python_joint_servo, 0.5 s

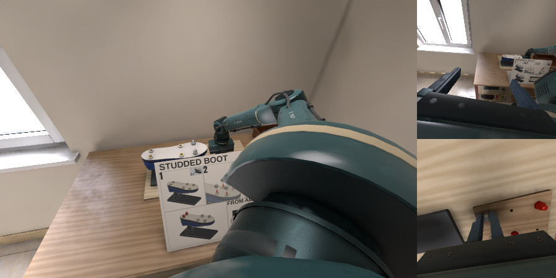R joints 64 75 -101 68 -81 54 34, 380 -579 37, 1 1 -100, -69 -72 -1, 16. L joints 5 77 68 124 -52 91 -2, 266 311 600, 64 -62 -45, -74 -66 -13, 110. Torso joints 491. Base. Head -54 38. Camera 80 -70 632, 46 -64 -62, -81 -59 0
right.servo_j([1.116, 1.303, -1.760, 1.180, -1.419, 0.938, 0.598])
right.gripper.move(0.016)
left.servo_j([0.094, 1.352, 1.190, 2.166, -0.908, 1.593, -0.031])
left.gripper.move(0.110)
torso.move(0.491)
base.move(0.000, 0.000, 0.000)
head.move(-0.943, 0.663)

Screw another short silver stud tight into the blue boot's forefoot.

right.servo_j([1.179, 1.368, -1.733, 1.264, -1.464, 1.019, 0.630])
right.gripper.move(0.000)
